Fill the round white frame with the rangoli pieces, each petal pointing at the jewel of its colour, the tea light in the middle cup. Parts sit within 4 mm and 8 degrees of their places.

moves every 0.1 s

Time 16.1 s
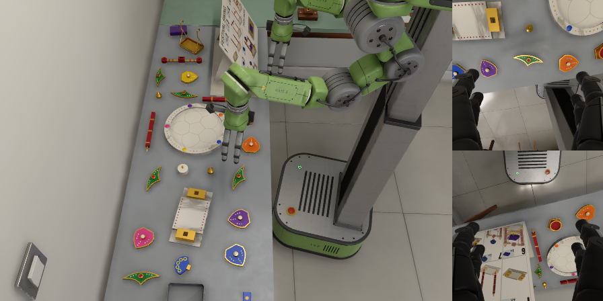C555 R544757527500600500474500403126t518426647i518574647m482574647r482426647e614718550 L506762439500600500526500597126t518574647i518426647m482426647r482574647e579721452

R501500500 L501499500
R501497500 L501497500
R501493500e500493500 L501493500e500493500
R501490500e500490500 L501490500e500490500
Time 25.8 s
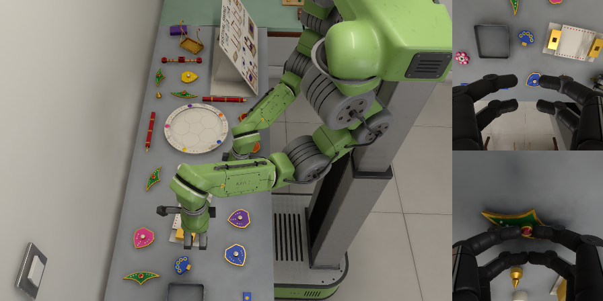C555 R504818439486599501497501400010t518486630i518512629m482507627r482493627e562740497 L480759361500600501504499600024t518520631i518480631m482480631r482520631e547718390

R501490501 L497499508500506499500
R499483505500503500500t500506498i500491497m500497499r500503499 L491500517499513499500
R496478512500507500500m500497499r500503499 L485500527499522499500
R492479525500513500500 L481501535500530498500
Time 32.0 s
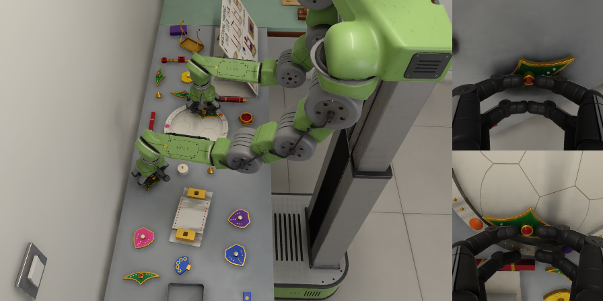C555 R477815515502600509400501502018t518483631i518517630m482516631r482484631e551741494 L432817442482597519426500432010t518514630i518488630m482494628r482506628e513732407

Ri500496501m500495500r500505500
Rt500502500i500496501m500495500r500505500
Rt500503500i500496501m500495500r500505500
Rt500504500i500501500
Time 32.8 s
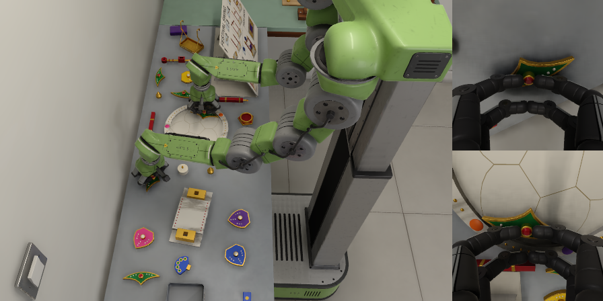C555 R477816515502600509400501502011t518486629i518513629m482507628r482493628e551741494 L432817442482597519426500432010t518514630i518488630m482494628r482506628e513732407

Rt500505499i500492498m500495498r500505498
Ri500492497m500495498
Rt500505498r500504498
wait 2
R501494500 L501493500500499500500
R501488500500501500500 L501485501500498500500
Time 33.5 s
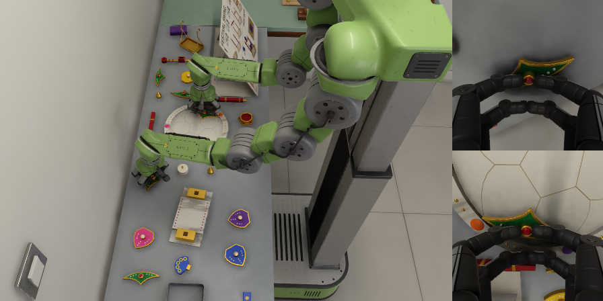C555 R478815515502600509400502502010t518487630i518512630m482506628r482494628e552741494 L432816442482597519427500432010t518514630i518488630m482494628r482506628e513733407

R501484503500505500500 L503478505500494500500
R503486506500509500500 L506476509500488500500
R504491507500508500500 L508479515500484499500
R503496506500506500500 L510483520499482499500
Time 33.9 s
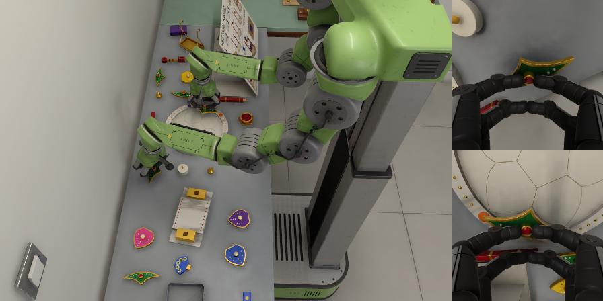C555 R478810517503600509401502511010t518487630i518512630m482506628r482494628e552741494 L433807446480597516438500422010t518514630i518488630m482494628r482506628e517733408

L510487523499482499500
R501500501 L511491523499482499500
L511494523500483499500
L511496521500485499500
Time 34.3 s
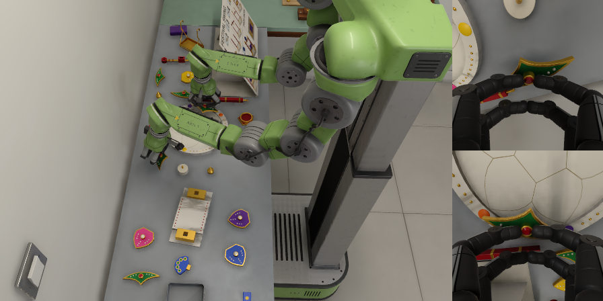C555 R479810518503600509401502514010t518487630i518512630m482506628r482494628e552741494 L438803456478597509460499408010t518514630i518488630m482494628r482506628e519732413

L509497517500489500500
L506498511500494500500
L503499505
hold
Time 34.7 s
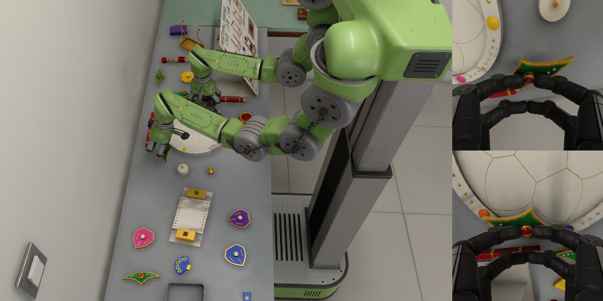C555 R479810518503600509401502514010t518487630i518512630m482506628r482494628e552741494 L440803461477597506470499404010t518514630i518488630m482494628r482506628e519731416

hold
hold
R499502499499500501500
R498504499497500502500
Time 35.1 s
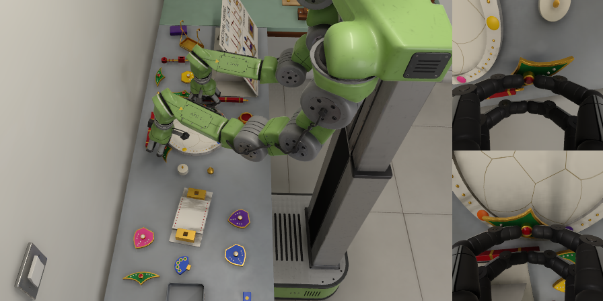C555 R478810518502600508401501514010t518487630i518512630m482506628r482494628e552741494 L440803461477597507470499405010t518514630i518488630m482494628r482506628e519731416

R499505499
R501505499
R501507499 L501499499
R501507499
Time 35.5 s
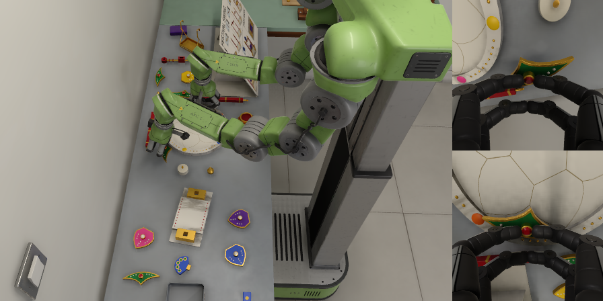C555 R478813518502600506401501514010t518487630i518512630m482506628r482494628e551741494 L440803461477597507470499405010t518514630i518488630m482494628r482506628e519731416

R502506500
R502504502t500504499i500493497m500497499r500503499
R501504501t500501499i500498499m500499499r500501499
R501503500t500499500i500501500m500501500r500499500
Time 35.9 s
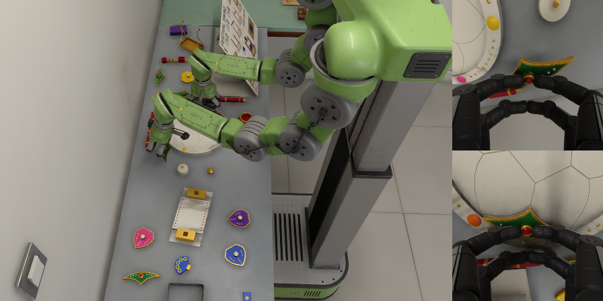C555 R478816518501600506401501514011t518486630i518513630m482506628r482493628e551741494 L440803461477597507470499405010t518514630i518488630m482494628r482506628e519731416

Rt500499500
Rt500498500i500502500m500502500r500498500
Rt500497500i500503500m500503500r500497500
Rt500493501i500506500m500508500r500492500 L501499500500499500500
Rt500491502i500509501m500511501r500490501
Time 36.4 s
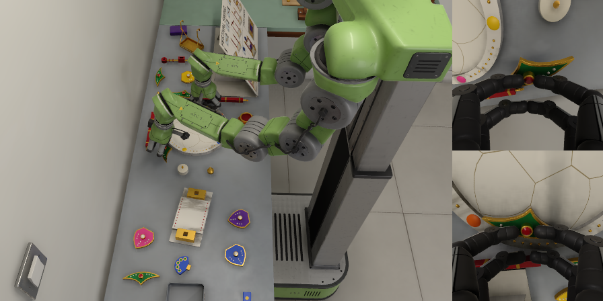C555 R478816518501600506401501514019t518482629i518517629m482512628r482488628e551742494 L440803461477597506471499404010t518514630i518488630m482494628r482506628e519731416

Rt500492503i500510502m500510502r500491502
Rt500494502i500508501r500494502
R501500499t500495502i500506501
R501495499 L502496502500499500500
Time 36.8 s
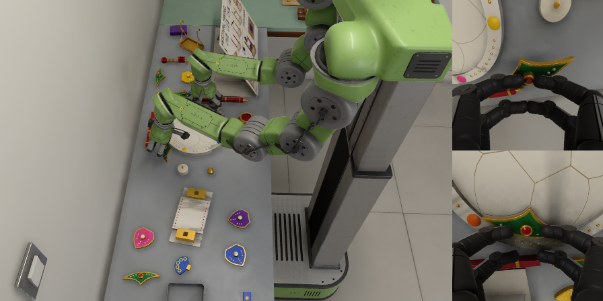C555 R478815518501600506401501514033t518476631i518525630m482520630r482480630e551742494 L440803461477597506471499404010t518514630i518488630m482494628r482506628e519731416

R500487501501498500500t500498501i500502501 L503493506500496500500
R497481507502494500500t500502499i500497500 L506493514500492500500
R493478516504490500500t500505499i500495500 L509495521500488500500
R487480529506482500500 L510497525500485499500
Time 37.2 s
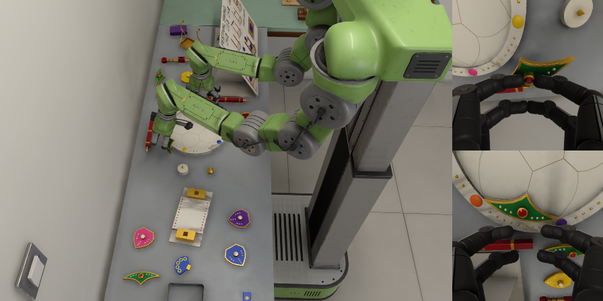C555 R476808523500599510400500503030t518477631i518523631m482520630r482480630e550740495 L443800468477597503484499401010t518514630i518488630m482494628r482506628e519730420

R481483539508475501500t500503500i500497500 L510501525500484499500
R479488543509473501500 L509505524500484499500
R479491541509474502500i500499500 L509509523500485499500
R483494535507479502500 L508512519500487500500
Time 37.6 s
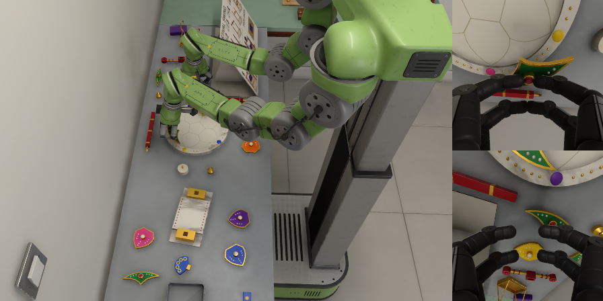C555 R466803541493598520406500465026t518479631i518521631m482520630r482480630e543739498 L446803479478598497507499400010t518514630i518488630m482494628r482506628e516725428

R487497528505484502500 L507514513500490500500
R492498519503490502500 L504513506500494500500
R496498511502495502500 L502510501
R498498505502498501500
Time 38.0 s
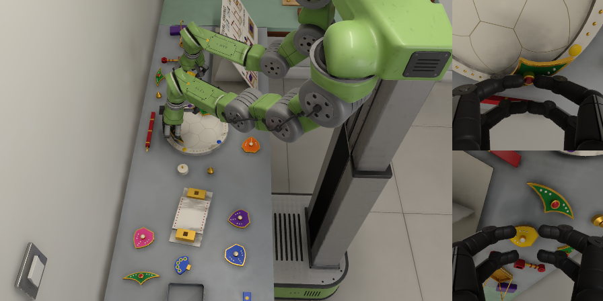C555 R463803549488597522412500453025t518479631i518521631m482520630r482480630e540738501 L447809481478597495515498401010t518514630i518488630m482494628r482506628e513722433

hold
hold
hold
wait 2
L502502499501500498500
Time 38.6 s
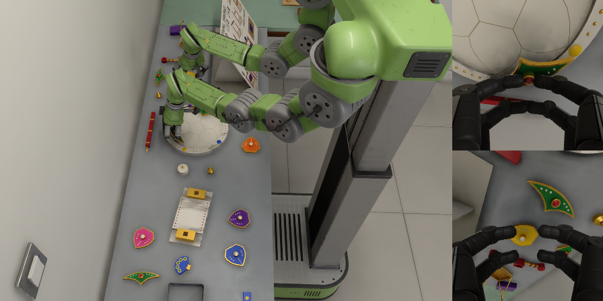C555 R463803549488596523412500453025t518479631i518521631m482520630r482480630e540738501 L447809481478598495515499401010t518514630i518488630m482494628r482506628e513722433

L503505499501500497500
L503506499
L502506500
L502507499
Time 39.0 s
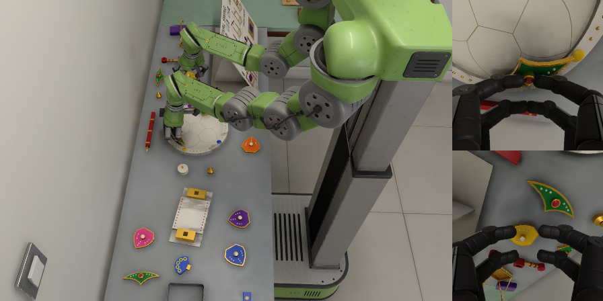C555 R463803549488596523412500453025t518479631i518521631m482520630r482480630e540738501 L448812481481598496515499401010t518514630i518488630m482494628r482506628e512721434

L501506499
L500505498
L499504497t500496498i500507496m500502499r500498499
L499503498t500499500i500503499m500501500r500499500
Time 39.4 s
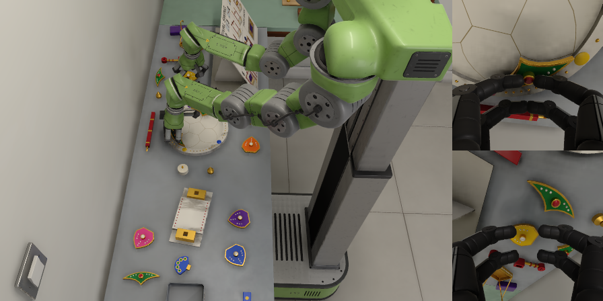C555 R463803549488596523412500453025t518479631i518521631m482520630r482480630e540738501 L447814481481598496515499401010t518514630i518488630m482494628r482506628e510720435

L500503498t500501500i500499500m500499500r500501500
L501501499t500501500
Lt500502500i500498500m500498500r500502500
Lt500503500i500497500m500497500r500503500
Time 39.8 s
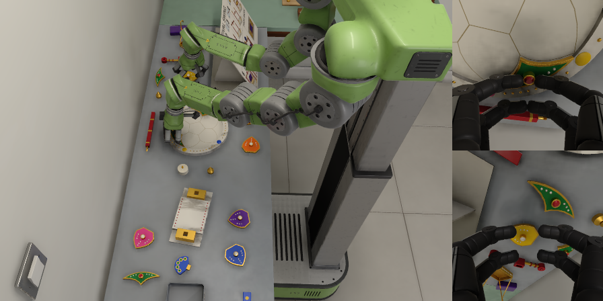C555 R463803549488596523412500453025t518479631i518521631m482520630r482480630e540738501 L447815481481598496515499401012t518515630i518487630m482492628r482508628e510719436

Lt500506501i500493501m500492501r500508501
Lt500508501i500490501m500490501r500510501
Lt500508502i500490502m500491502r500509502
L502501498i500492502m500494502r500506502
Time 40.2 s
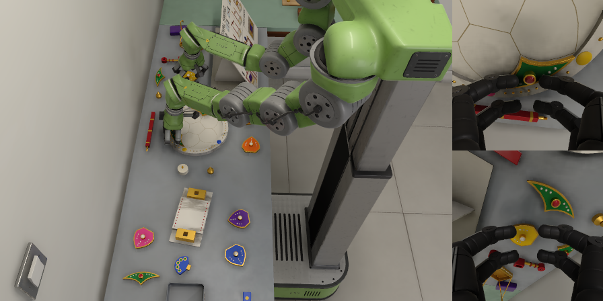C555 R463803549488596523412500453025t518479631i518521631m482520630r482480630e540738501 L447815481481598496515499401026t518522630i518480630m482483629r482517629e510719436

Lt500504502i500494501
R499498498 L502498498r500502501
R495496495 L502491498i500496501m500499500
R489495490 L500485492t500500501i500501501
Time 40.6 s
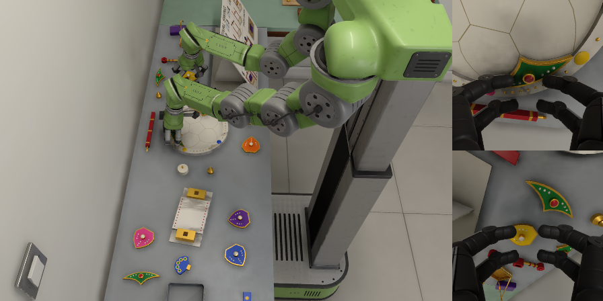C555 R462802548488596523412500453025t518479631i518521631m482520630r482480630e540738501 L447814481481598496515499401035t518525632i518475630m482480630r482520631e511720435

R483498484 L499480482t500496499i500504500
R482503482 L498482468
R486509485e492498500 L495486455500501501500t500496499i500503500e515522467
R491511490499500500500e491496501 L493492447500502501500
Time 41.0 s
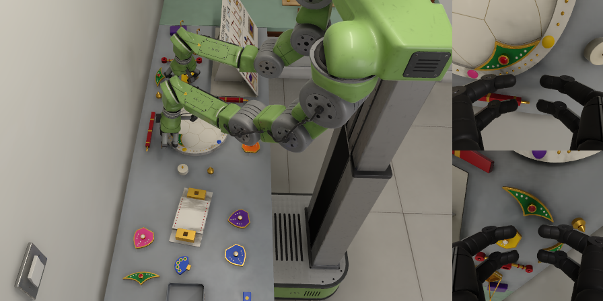C555 R455804542488596524411500453025t518479631i518521631m482520630r482480630e535737501 L445807469480598497514499401027t518521631i518478631m482480630r482520631e517728424

R496510495 L493496444500502501500t500499500i500501500
R499506498 L493497444500502501500
L494499444500503501500
R501499500 L493499444e510511476
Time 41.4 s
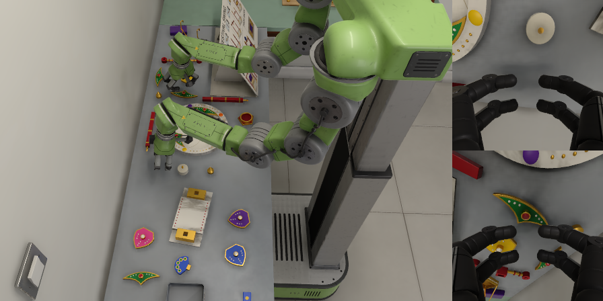C555 R453807541488597522412500453025t518479631i518521631m482520630r482480630e533737501 L442805446479598498510501401025t518520631i518479631m482480630r482520631e523734410

L493500444499502501500e509510478
L493500444499503501500e508507480
L493499444499503501500e506504482
L493500445500502501500e504503483
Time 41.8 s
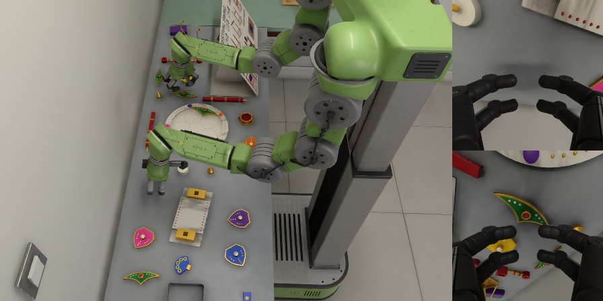C555 R453807541488597522412500453025t518479631i518521631m482520630r482480630e533737501 L439805422478598499506500400025t518520631i518479631m482480630r482520631e527737402

L493500445500502501500e503503484
L493499445499502502500
L494500445499502501500
L494500445499502501500
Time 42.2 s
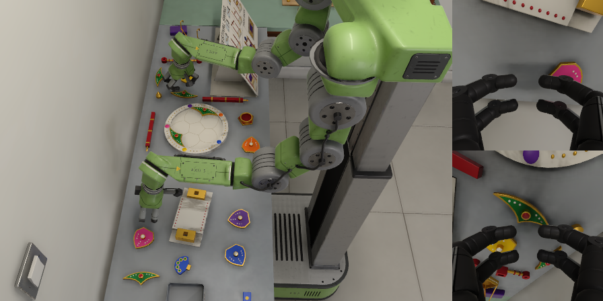C555 R453807541488597522412500453025t518479631i518521631m482520630r482480630e533738501 L436806399477597500503501400025t518520631i518479631m482480630r482520631e527738395

L493499445499503501500
L493499445499502501500
L493499445500502501500
L493499446500502501500
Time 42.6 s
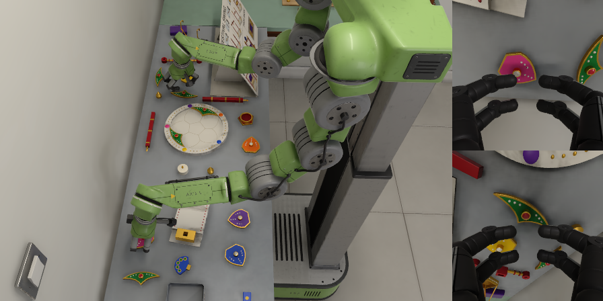C555 R453807541488597523412500453025t518479631i518521631m482520630r482480630e533738501 L432806375476597501499501400025t518520631i518479631m482480630r482520631e524737388

L493499447
L495499454499501501500
L496500463499501501500
L498502475
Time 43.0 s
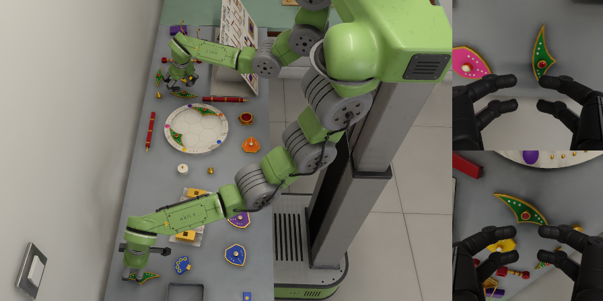C555 R453807541488597523412500453025t518479631i518521631m482520630r482480630e534738501 L430806356474597502497501400025t518520631i518479631m482480630r482520631e518734380

L499504486
L500505495
hold
hold
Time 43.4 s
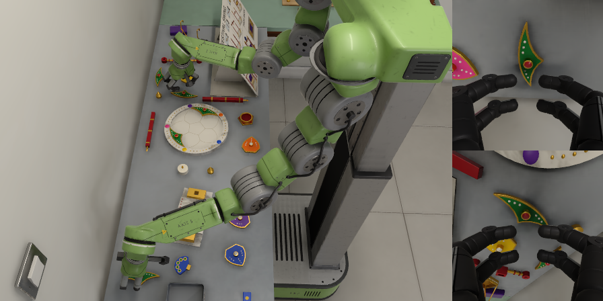C555 R453807541488597523412500453025t518479631i518521631m482520630r482480630e534738501 L429808352474597501497501400025t518520631i518479631m482480630r482520631e516733379

hold
hold
hold
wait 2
R501507500
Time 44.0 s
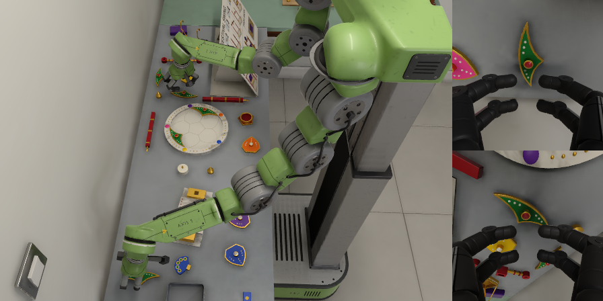C555 R453807541488597523412500453025t518479631i518521631m482520630r482480630e534738501 L429808352474597501497500400025t518520631i518479631m482480630r482520631e516733379

R501515501
R501518501501500501500
R501516500t500503500i500497500m500498500r500503500
R501513500t500505500i500495500m500495500r500505500
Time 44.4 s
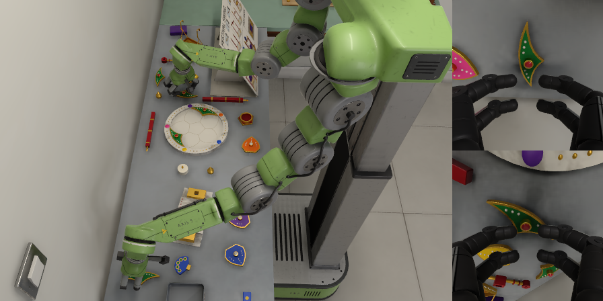C555 R454815541488596523412500453023t518481631i518519631m482519630r482481630e533739501 L429808352474597501497500400025t518520631i518479631m482480630r482520631e516733379

R501509500i500495500
R501505500t500504500i500495500m500495500r500505500
Rt500503500i500495500m500495500r500505500
R501501500t500503500i500495500m500495500r500505500
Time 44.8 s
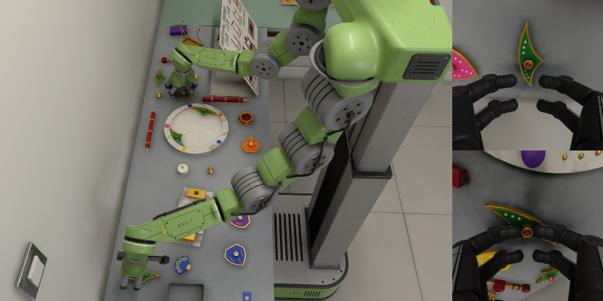C555 R453817541487596524412500453012t518486631i518514631m482513630r482487630e533739501 L429808352474597501497500400025t518520631i518479631m482480630r482520631e516733379

Rt500498500i500499500m500498500r500502500
Rt500500499i500497498m500498499r500502499
Rt500503497i500494496m500496497r500504497 L501499501
R502499500t500505497i500493496m500494496r500506496
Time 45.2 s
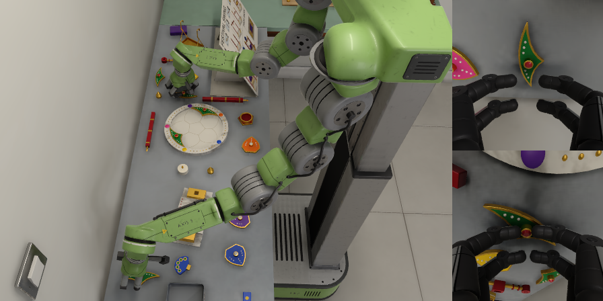C555 R453817541488596523412500453011t518486629i518512630m482509629r482491629e532739501 L429808352474597501497500400025t518520631i518479631m482480630r482520631e516733379

R502493500t500504498
R501486498500499500500t500505499i500493498m500497499r500503499
R503481490500498500500t500503500i500496499m500501501r500500501
R506480480499497500500t500502500m500501502r500499502
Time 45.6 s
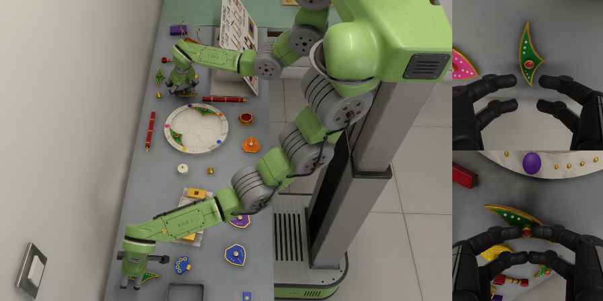C555 R454811538487596523412500452010t518486630i518512630m482507628r482493628e534739500 L429807352474597501497500400025t518520631i518479631m482480630r482520631e516733379

R511484466499494500500m500501501r500499501
R514488455500492500500t500503498i500495498m500499500r500501500
R516492450500490500500t500504498i500494497m500498499r500502499
R516495448499489500500t500505497r500503498
